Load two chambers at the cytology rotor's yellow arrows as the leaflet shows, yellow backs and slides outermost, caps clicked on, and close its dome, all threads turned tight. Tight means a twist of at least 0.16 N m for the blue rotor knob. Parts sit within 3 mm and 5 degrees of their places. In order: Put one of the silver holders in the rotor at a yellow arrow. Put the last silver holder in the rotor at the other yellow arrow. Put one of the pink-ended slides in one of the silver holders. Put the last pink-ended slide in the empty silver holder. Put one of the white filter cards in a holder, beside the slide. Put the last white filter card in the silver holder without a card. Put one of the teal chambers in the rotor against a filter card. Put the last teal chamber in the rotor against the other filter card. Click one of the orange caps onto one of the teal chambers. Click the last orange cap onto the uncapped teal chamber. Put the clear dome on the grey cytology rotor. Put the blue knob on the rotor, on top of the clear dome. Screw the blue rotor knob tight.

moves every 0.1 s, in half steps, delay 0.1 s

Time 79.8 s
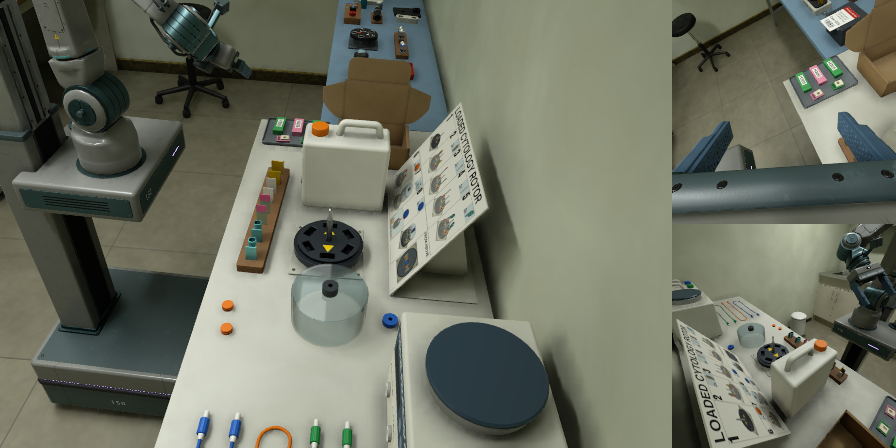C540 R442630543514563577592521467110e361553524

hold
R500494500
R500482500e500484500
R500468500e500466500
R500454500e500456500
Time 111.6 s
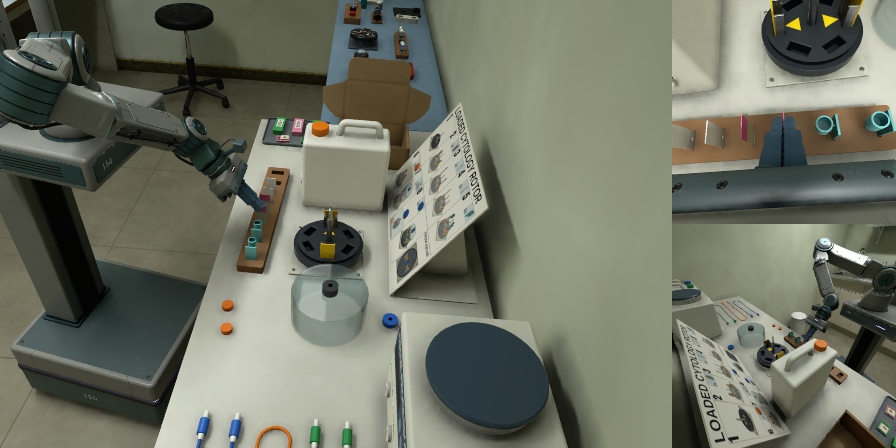C540 R468694489566574494492499400001e385598438

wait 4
R499500498
hold
hold
R499478498
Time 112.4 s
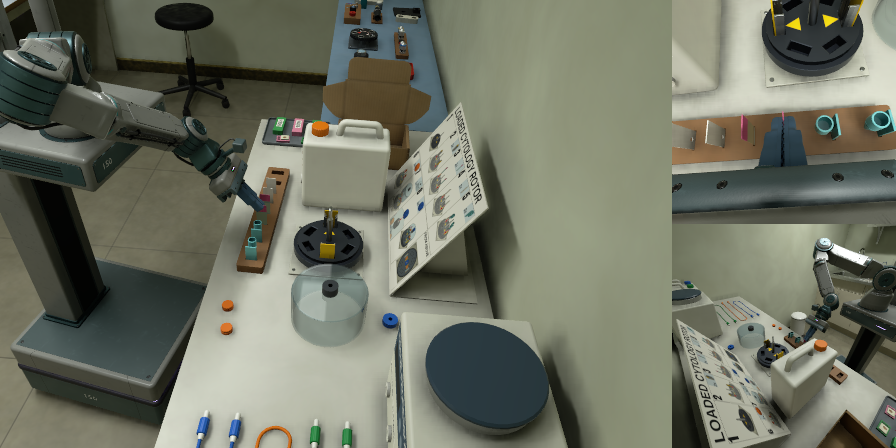C540 R468694489567574494492499400001e385598438

R504456495
R526448481
R549458462500498500500
R568466450
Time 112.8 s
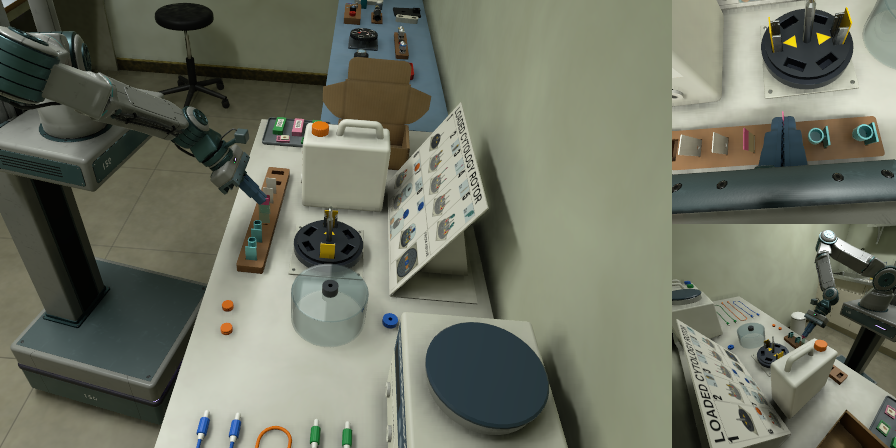C540 R473685485567574494493499400001e384587441

R576468445502496499500
R579468442
R581470441502496499500
R579470442
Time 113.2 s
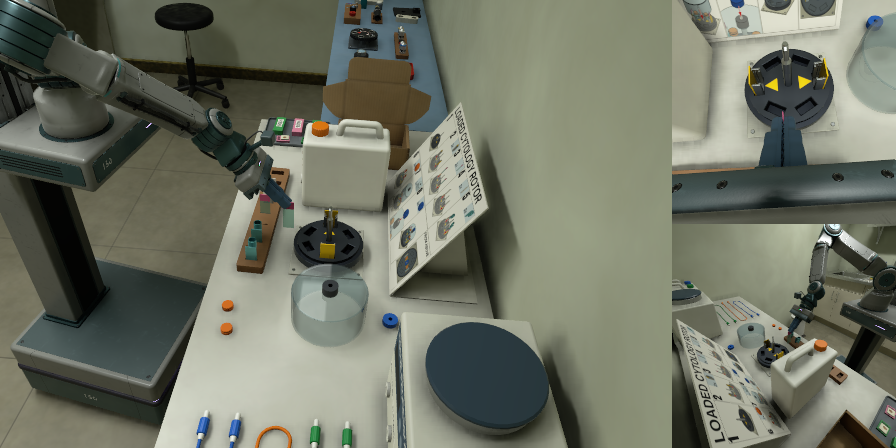C540 R489678473567574497495500400001e389578448

R577470442500498500500
R573474444500498500500
R568480450
R545498467
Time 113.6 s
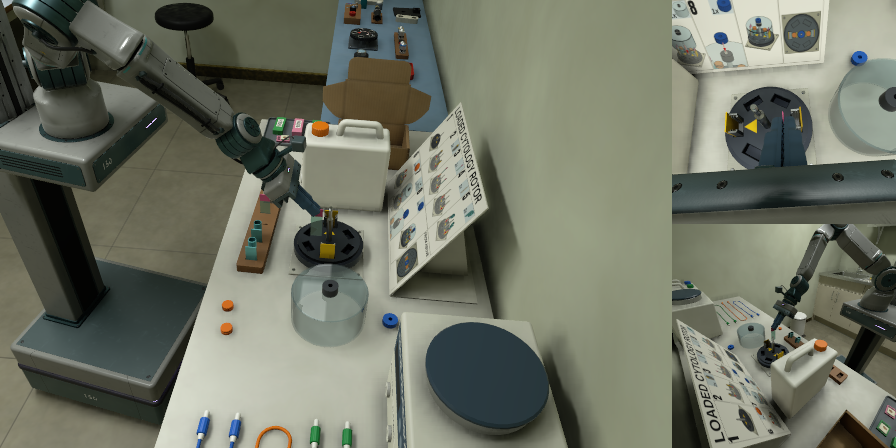C540 R504673462567575498497501400001e400570460

R523518484500500500500
R506520494
R501510497
R498500501
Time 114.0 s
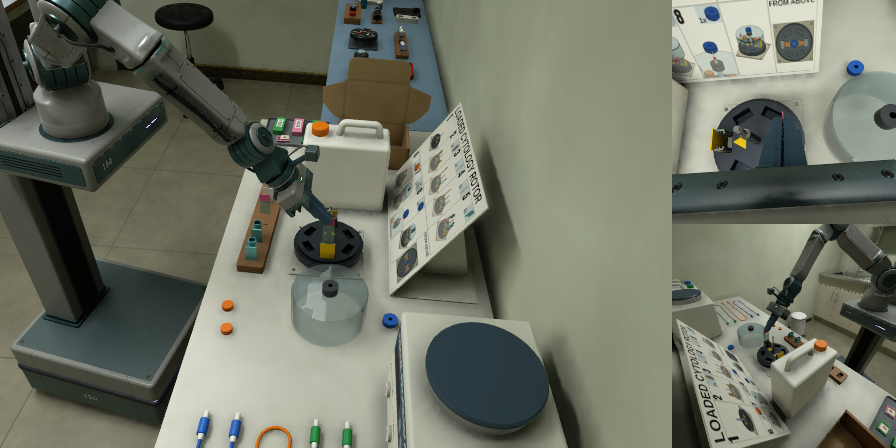C540 R507676460567575499497501400001e404572461

hold
R499500498
R501502497499500498500
R501502494497500499500
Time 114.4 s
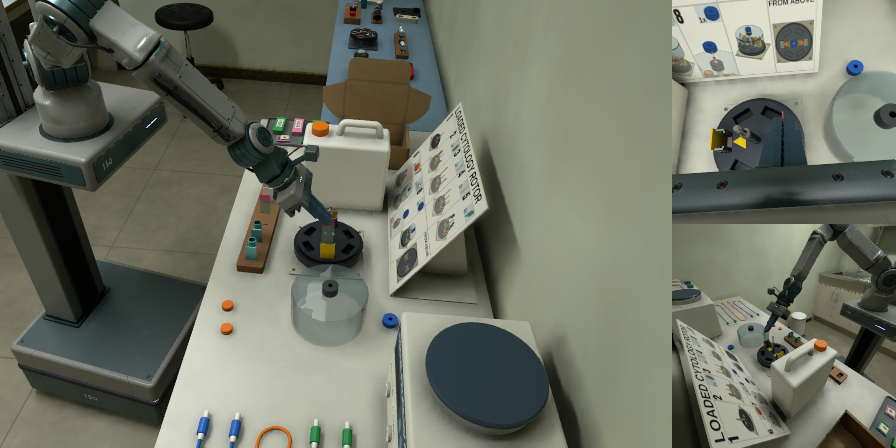C540 R507676459567574498497500400001e403573460

R501504494
R502504499
hold
hold
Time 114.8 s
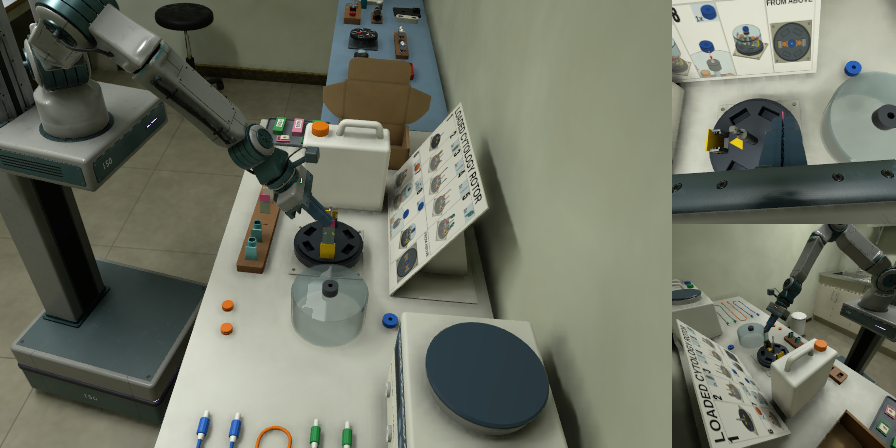C540 R507677459567574498497500400001e403574459

hold
hold
hold
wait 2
R502502499500498500500
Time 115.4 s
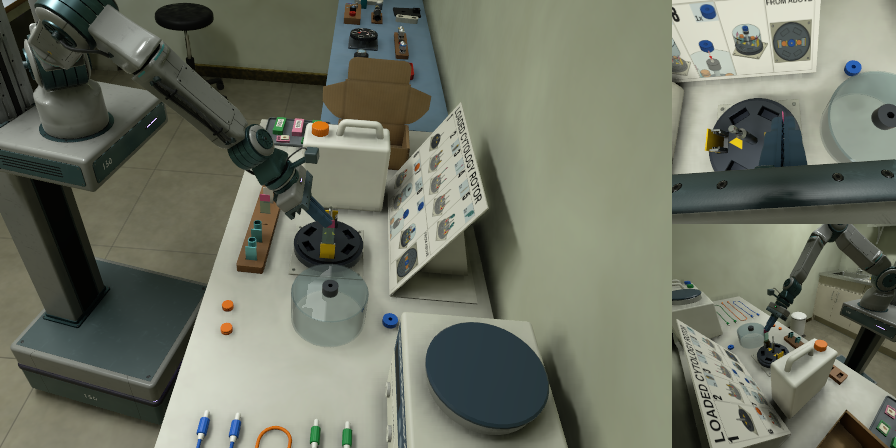C540 R507676459567574498497500400001e403574459

R502506499
R500508500
R500510500
R500512500
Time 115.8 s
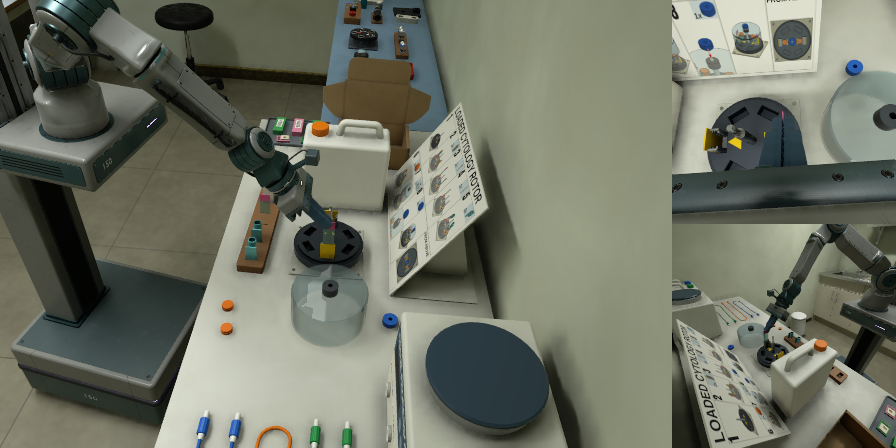C540 R507678459567574498498500400001e404575458

R500512500
R500512500502500499500
R500510500
R499512498
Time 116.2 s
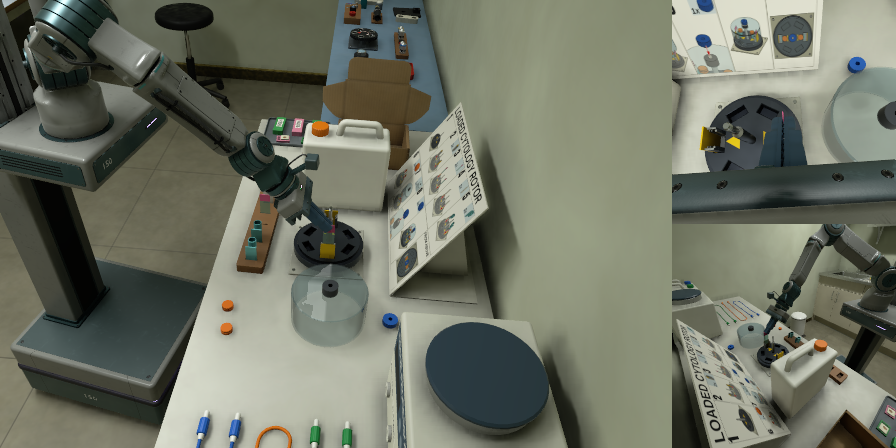C540 R507681458567574499498500400001e403579456

R500512500501500502500
R500512500
R501510502502500499500
R499512498
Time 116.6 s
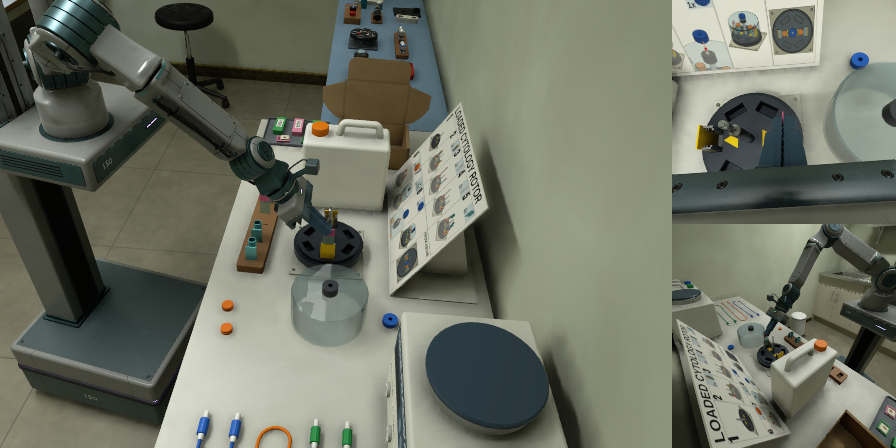C540 R508683459567574499498501400001e403581454

R499512498
R500510500
R500512500
R500512500
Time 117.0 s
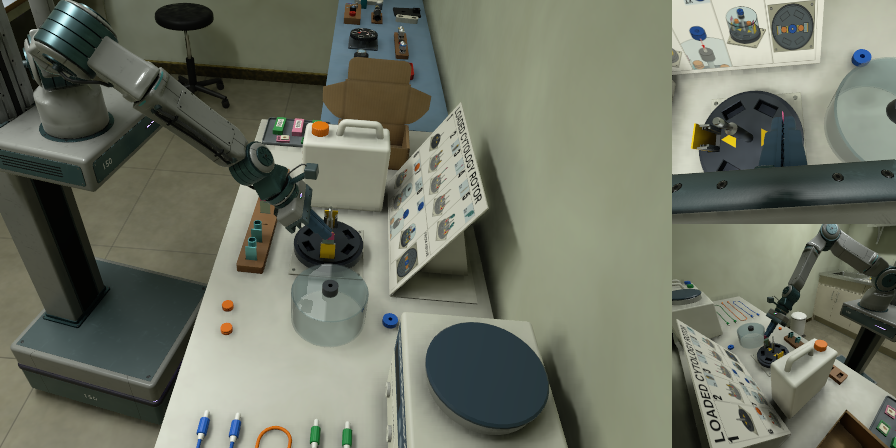C540 R507686458567574499498501400001e403584452

R500512500503500501500
R500510500
R500512500
R500512500
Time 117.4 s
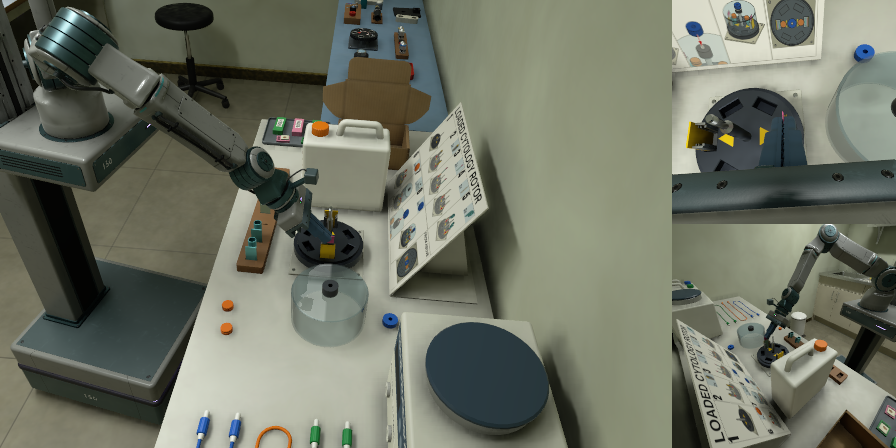C540 R507688458567574500498502400001e403586451

hold
R500500500
hold
hold
